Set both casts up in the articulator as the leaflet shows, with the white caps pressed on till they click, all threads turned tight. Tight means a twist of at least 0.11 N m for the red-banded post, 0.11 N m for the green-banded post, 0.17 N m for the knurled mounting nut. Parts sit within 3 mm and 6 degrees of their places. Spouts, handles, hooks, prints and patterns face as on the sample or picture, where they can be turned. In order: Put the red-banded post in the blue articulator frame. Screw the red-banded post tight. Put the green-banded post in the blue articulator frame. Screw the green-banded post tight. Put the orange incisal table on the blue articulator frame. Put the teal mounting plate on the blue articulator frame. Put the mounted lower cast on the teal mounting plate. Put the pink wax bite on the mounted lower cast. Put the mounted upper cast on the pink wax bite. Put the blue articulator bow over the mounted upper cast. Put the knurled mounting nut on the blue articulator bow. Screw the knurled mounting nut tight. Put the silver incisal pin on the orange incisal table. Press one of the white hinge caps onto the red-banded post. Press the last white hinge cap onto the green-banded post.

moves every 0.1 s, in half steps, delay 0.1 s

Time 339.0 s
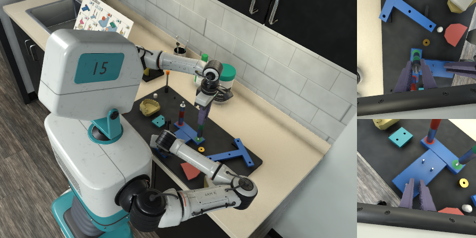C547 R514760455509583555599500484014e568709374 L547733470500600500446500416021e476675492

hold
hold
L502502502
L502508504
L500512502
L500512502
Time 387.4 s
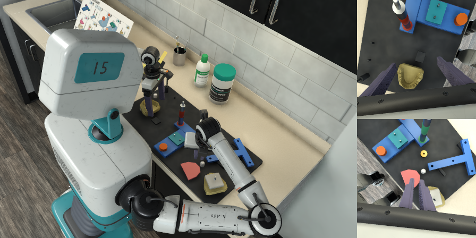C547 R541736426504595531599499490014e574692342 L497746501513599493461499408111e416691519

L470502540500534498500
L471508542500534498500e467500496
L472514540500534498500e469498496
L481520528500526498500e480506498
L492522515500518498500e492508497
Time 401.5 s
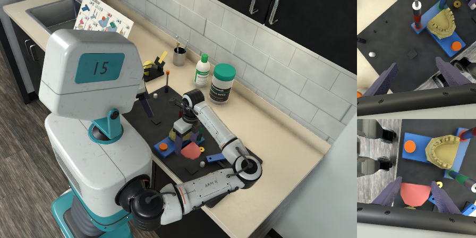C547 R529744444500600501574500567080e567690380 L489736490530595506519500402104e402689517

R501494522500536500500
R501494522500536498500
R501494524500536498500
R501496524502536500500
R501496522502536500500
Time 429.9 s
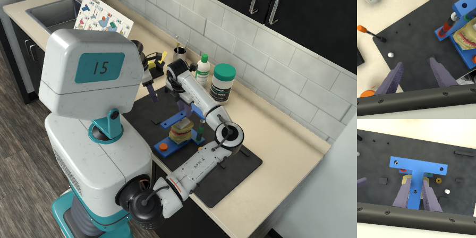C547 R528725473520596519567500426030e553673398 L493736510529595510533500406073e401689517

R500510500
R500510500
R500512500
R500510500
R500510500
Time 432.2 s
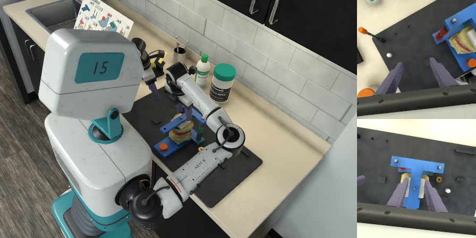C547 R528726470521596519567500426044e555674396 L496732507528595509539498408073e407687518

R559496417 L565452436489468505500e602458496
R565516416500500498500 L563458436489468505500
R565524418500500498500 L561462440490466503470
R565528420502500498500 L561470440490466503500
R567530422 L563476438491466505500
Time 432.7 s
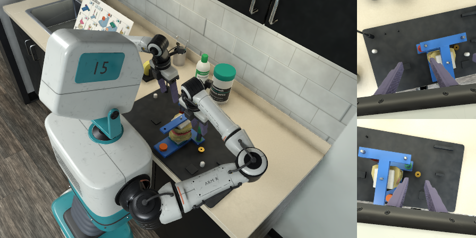C547 R543725449523595521567500426044e568676373 L513719491521597508564492424073e434677516

R567530422500500498500 L561484438491466505500
R567530422500500496500 L561490440491466505500
R563528422 L559500441493466505500
R563526422502502498500 L561510440493466505500
R555520433 L560522443493466505500
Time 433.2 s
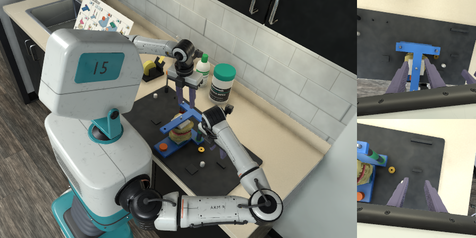C547 R562733428525594522568499426044e574684345 L530715474514599505585491449043e457670506

R541512451 L556536445495466505500
R523506471 L549552452495466505500
L543566457495464505500
L536578466495464505500
L527590473495466505500
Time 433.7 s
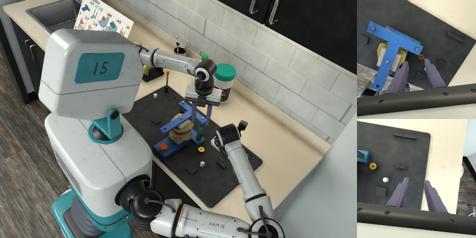C547 R571736416526594523567500426044e572688329 L544727460506600503598494480043e474673493

R500500500 L518596480496468504500
L512598486496470504500
L507584491498476504500
L502562498498482504500
L500536498
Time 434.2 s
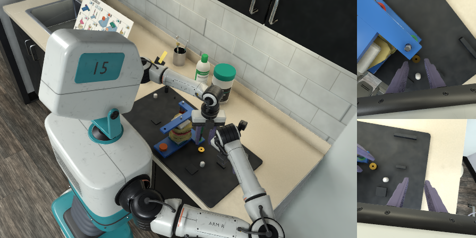C547 R571736416526594523567499426044e572688330 L549751455501600500600499509043e481685488

hold
hold
hold
hold
L500512502500498500500
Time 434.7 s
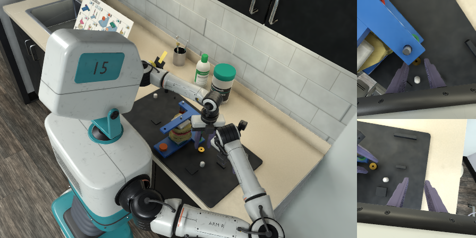C547 R571736416526594523567499426044e572688330 L549756455500600500599500513043e482688488

L500522502
L500528500
L500528500
L500524500
L500520500
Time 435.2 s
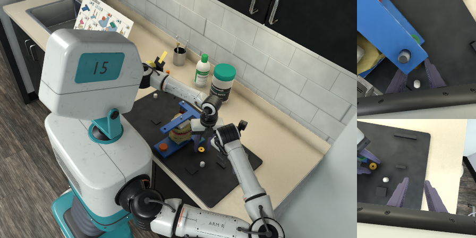C547 R571736416526594523567499426044e572688330 L549761455500600500599500514043e482691488

hold
hold
L500500500
L500500500500500500460
L500500500500500500460
L500500500500500500460
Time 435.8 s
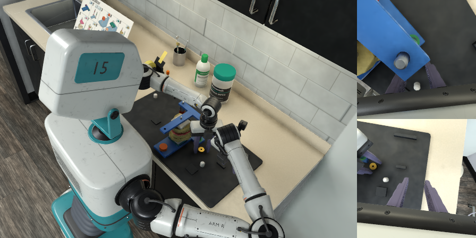C547 R571736416526594523567499426044e572688330 L549764455500600500599500514043e482692488

L500500500500500500460
L500500500500500500474
hold
R491502505502496500500e498494504 L500490500
R476506515502492500500e501492510 L498472498
R453512526504488500500 L491446495
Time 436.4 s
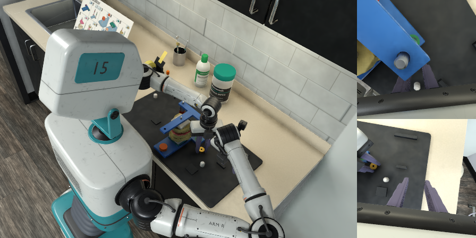C547 R570736417525594523568500427044e572687330 L549764455500600500599500514025e482692488

R430516538508480499500 L482424488500498500500
R413518545510474499470 L475410489500496500500
R407516547512470497500 L466406498500496500500
R405516547514468496500 L459408511500496502500
R407516547514468496500 L452412524498494502500
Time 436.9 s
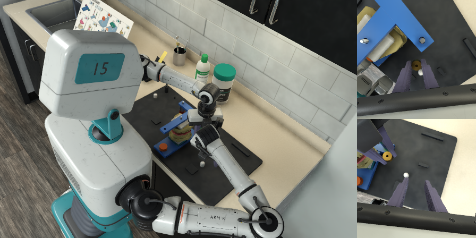C547 R554740425522592533579503439044e573689339 L545746453501600500599499516025e478681491

R412516553513468494500 L448420536498494502500
R417514562515468494500e500510568 L443430547500496500500
R417516564515470494500 L444446553500496500500
R414518560515472492500 L446464555500496502500e446476535
R412524553515472492500 L461488543e453478526
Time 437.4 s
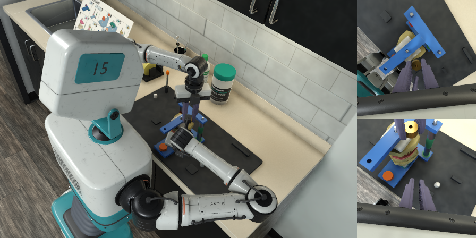C547 R527745442514585551595504468014e574692357 L529723463501600500598499521025e465672501

R412528541515474492500 L480512522e473486513
R429532531513478492500 L495518507e491496505
R459530527509486495500 L500510500
R482522520506492497500
R495510509
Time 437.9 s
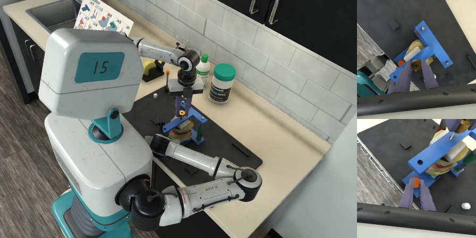C547 R507752453508577563599499489014e569700376 L524724469500600500598500522025e459669504

hold
hold
R500500500
hold
R500502502 L500504500
R500504504 L500510500
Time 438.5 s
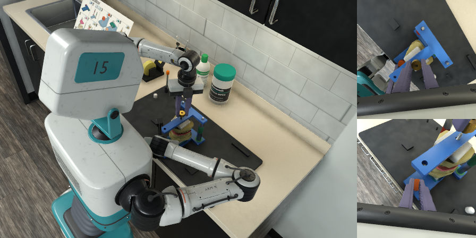C547 R507754454507576564600499490014e569701376 L524724469500600500598500522025e459669504

R501506506 L500512502500498500500
R501506506 L500512502
R501506506 L500510500
R501506506 L500510500
R500506504 L500510500
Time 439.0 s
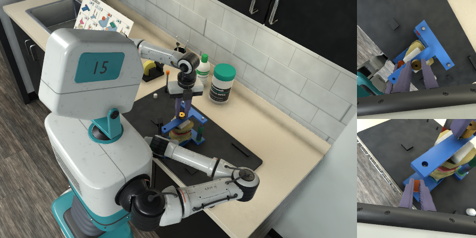C547 R507755455507576564600499490014e568702377 L524727469500600500597500522025e459670505

hold
hold
R500502500 L500504500
R500508500 L500510500
R500516500 L500514500500508500500
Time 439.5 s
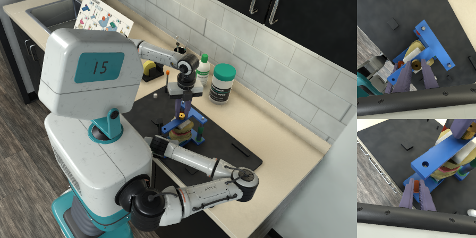C547 R507756456507576564600499490014e568703377 L524727469500600500597500522025e458671505

L500514500500544500500
L500514502500584500500
L500514502500604500500
L500514500500608500500
L500514500500608502500
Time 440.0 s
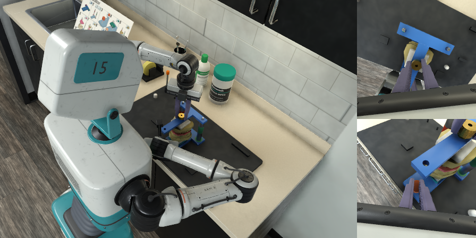C547 R507756456507575565600499490013e568703376 L524727469501600500593499462025e459673506

L500514502500608502500
L500514502498608502500
L498514502500610502500
L498514502500610502500
L498514502500608502500
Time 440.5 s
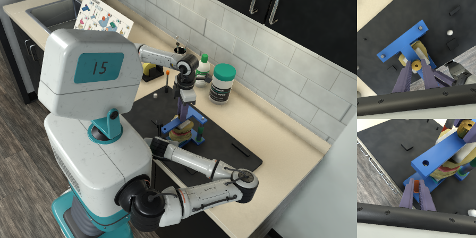C547 R507756456507575565600499490013e568703376 L524728469501600500517500402025e460677506

L500516502500608502500e496494500
L500516502500608502500e494490501
L498514502500608502500e498504502
L498514502500608502500e502514502
L500516502500608502500e502514502
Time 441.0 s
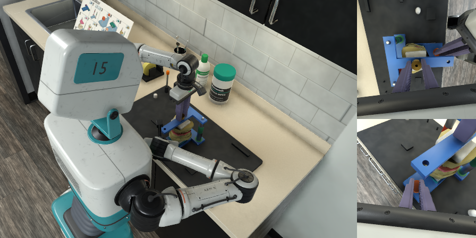C547 R507756456507575565600499490013e568703376 L524728469501600500427500432025e460676506

L500516502500608502500e498498500
L500516502500608502500e496494500
L500516502500608500500
L500516502500608500500
L500516502500608502500
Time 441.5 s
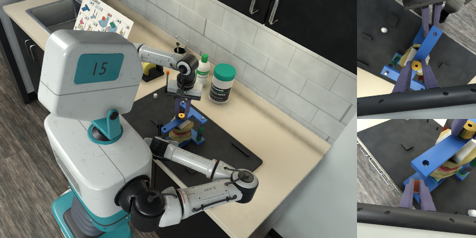C547 R507756456507575565600499490013e568704376 L524728469501600500403501525025e460676506

L500516502500608502500e502502500
L500516502500610502500e496492500
L500516502500610500500e496500502
L500516502500608500500
L500516502500608502500
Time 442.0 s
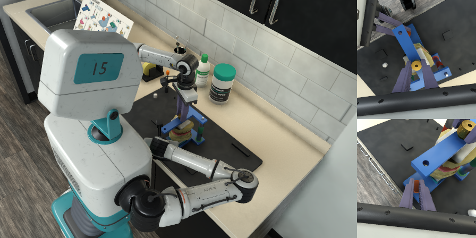C547 R507756456507575565600499490013e568704376 L524728469501600500469500595025e460676506

L500514502500600502500
L500510502500564502500
L500508502
L500506502
hold
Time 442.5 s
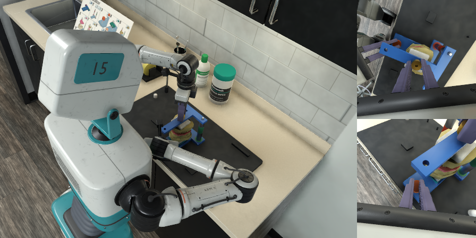C547 R507756456507575565600499490013e568704376 L524728469500600500526500597025e460678506

hold
L500500502500500500500
hold
hold
hold
L502502502500500500511
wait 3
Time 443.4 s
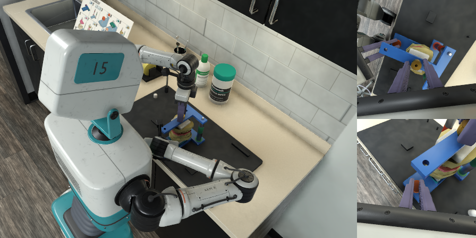C547 R507756456507576565600499490013e568703376 L524728469501600500526500597036e460678506

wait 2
L500504500500458502500
L498506500500414502500
L498504502500396500500
L500502502500396500500
L502500502500396500500
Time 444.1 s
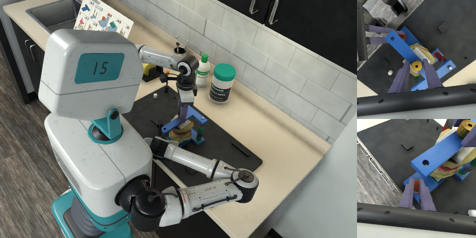C547 R507756456507576565600499490013e568703376 L524728469500600500485500599036e460677506

L502500502500396500500e496484498
L500502502500396500500
L500502502500394500500
L500500502500394500500
L500500500500396500500
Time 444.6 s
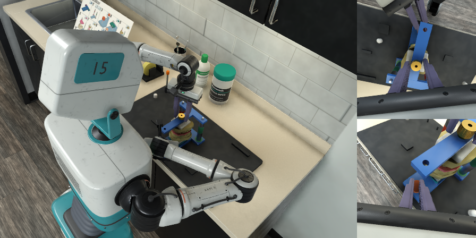C547 R507756456507576565600499490013e568703376 L524729469500600501406500534036e459674506

L500502500500396500500e494484499
L500502502500396498500
L502500502500396498500
L500500500498396500500
L502500500498394500500
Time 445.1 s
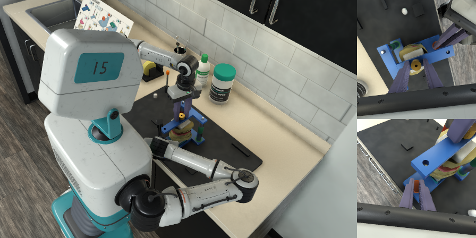C547 R507756456507576565600499490013e568703376 L524728469500600501420500441036e458670505

L500502502500394500500e495480495
L500502502500396500500
L500500502500396500500
L500500502500396500500
L502500502500396500500
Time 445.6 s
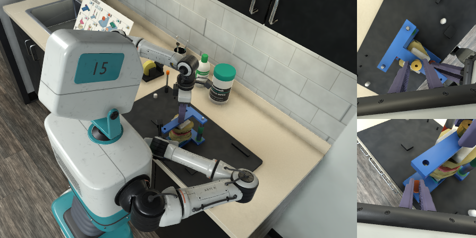C547 R507756456507576565600499490013e568704376 L523728469500600500505500400036e457666504

L500502502500396500500e495476493
L500500500500396500500
L500500500500396500500
L502502500500394500500
L502502502500394500500
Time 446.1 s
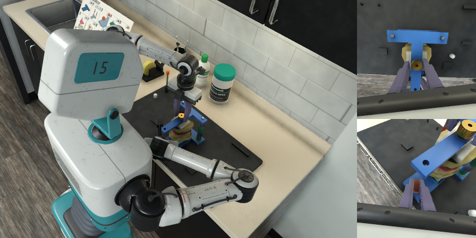C547 R507756456507576565600499490013e568703376 L524728469500600500586500448036e456660502

L500500502500396500500
L500500502500396500500
L500502502500402500500e494474487
L500500502500438500500
hold
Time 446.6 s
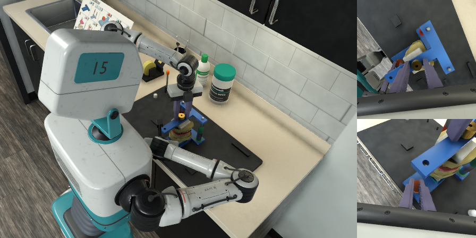C547 R507756456507576565600499490013e568703376 L524729469500600500591500541036e455655499

hold
L500502502500502500464
hold
hold
hold
hold
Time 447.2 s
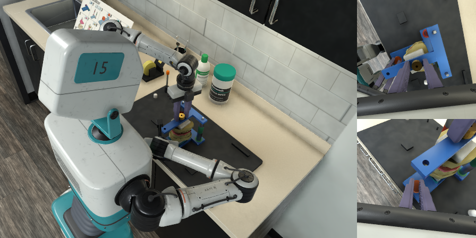C547 R507756456507576565600499490013e568703376 L524728469500600500587499549026e455654499

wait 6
L500502502
hold
hold
L500508502
L500512502500506500500
L500512502500546500500
L500514502500588500500
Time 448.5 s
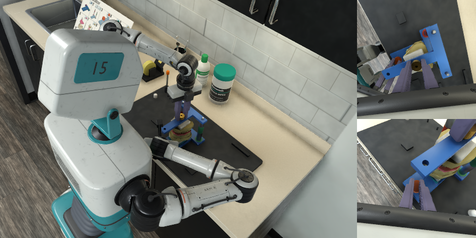C547 R507756456507575565600499490013e568703376 L523728469500600500590499544025e455654499

L500514502500608502500
L500514502500612502500
L500514502500612500500
L500514502498612500500
L500514502500614502500
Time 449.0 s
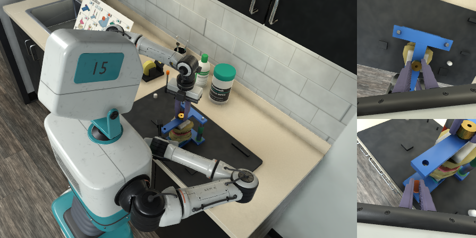C547 R507756456507575565600499490013e568703376 L524729469501600500586499449025e456660502

L498514502500614502500e507520505
L498514502500612502500
L498514502500612502500
L498514502500612502500
L498514504500612502500
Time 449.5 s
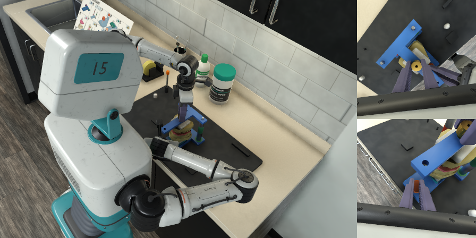C547 R507756456507575565600499490013e568704376 L524729469501600500499500400025e457666504

L498514504500614502500
L498514504500614502500
L498514504500612502500e502516504
L498514504500612502500e502514504
L500514504500612500500e504518504
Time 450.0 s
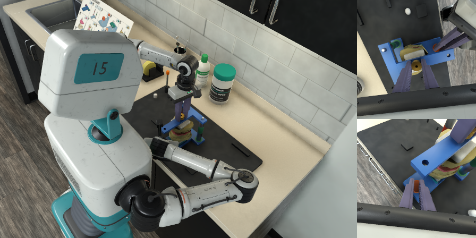C547 R507756456507575565600499490013e568704376 L524729469500600500413500451025e458671505

L500514504500612500500e504520504
L500514504502612500500
L500514504502612500500
L500514504500612502500
L500514504500614502500
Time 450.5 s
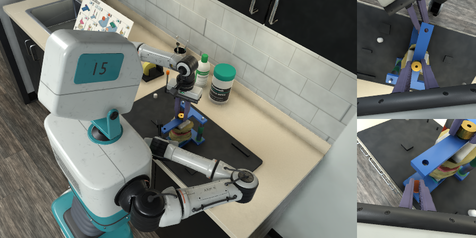C547 R507756456507575565600499490013e568704376 L524729469501600500414500550025e459674506

L500514504500614502500
L500514504500612502500
L500514504500612500500e502510502
L500512502500606500500
L502508502500566502500
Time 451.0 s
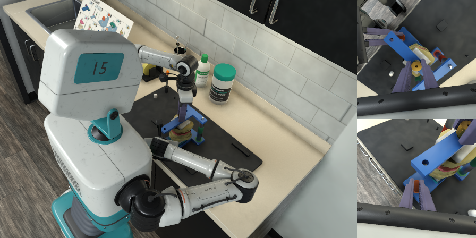C547 R507756456507575565600499490013e568704376 L523729469501600500500500600025e460678506

L502506502500524502500
L500504502
hold
hold
L500504502500500500511
hold
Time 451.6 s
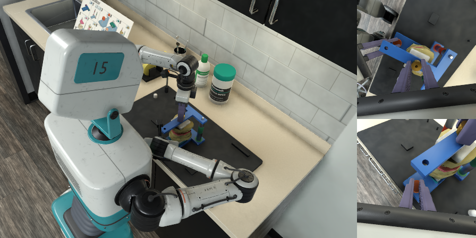C547 R507756456507575565600499490013e568703376 L524729469500600500519500598025e460678506

hold
hold
hold
hold
hold
hold
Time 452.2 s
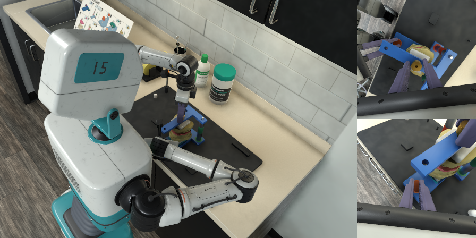C547 R507756456507576565600499490013e568703376 L523729469500600500519500598036e460678506

hold
hold
L502500502500458500500
L502500502500414500500
L502502500500396500500
L500502500500394500500
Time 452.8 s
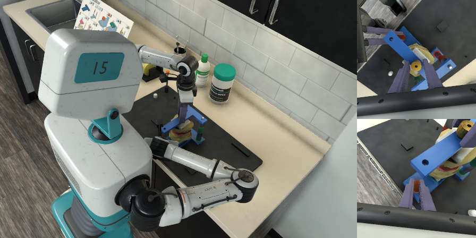C547 R507756456507576565600499490013e568703376 L524729470500600500479500598036e460678506

L500500502500396500500
L500500502500396500500e498482496
L500500502498394500500
L502500500498394500500
L502500502500396500500
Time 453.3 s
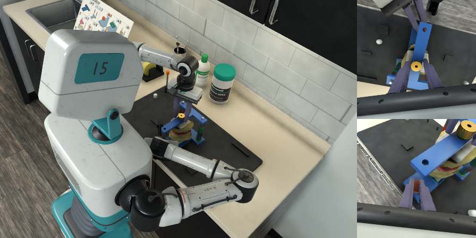C547 R507756456507575565600499490013e568704376 L524729469500600500407500536036e459674506

L500502502500396500500
L500500502500396500500
L500500502500396500500e494480497
L502500500500396500500
L502500500500396498500
